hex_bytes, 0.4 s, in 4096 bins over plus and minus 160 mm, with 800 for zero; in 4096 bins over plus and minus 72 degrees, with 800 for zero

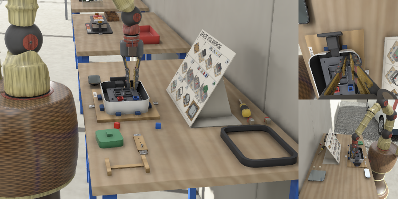R -67 599 1893, 0 100 0, 99 0 11, 13. Base. Camera 658, 0 33 94, 100 -1 0

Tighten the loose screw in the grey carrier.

7E67C67FC8017FE266E6F800800800
